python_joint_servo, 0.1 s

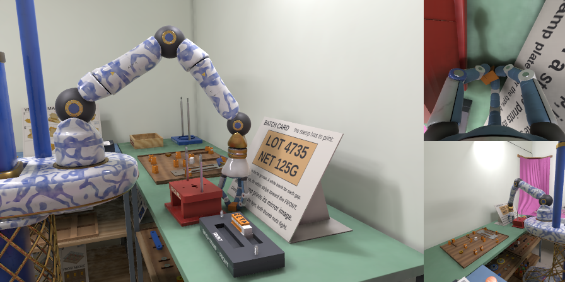R joints 4 52 -15 98 18 37 -14, 505 -128 16, -8 0 -100, 97 -25 -8, 15, tips 0 -18 146, 9 5 143, -15 11 146. Torso joints 578. Base. Camera 98 -1133 422, 31 93 -18, 95 -32 -3
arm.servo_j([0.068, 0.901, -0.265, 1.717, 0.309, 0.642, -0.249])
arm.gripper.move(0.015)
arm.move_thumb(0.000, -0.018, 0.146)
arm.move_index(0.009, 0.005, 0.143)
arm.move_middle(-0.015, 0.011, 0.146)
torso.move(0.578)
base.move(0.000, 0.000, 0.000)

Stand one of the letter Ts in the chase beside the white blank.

arm.gripper.move(0.000)
arm.move_thumb(0.000, -0.009, 0.143)
arm.move_index(0.007, 0.004, 0.142)
arm.move_middle(-0.008, 0.001, 0.142)
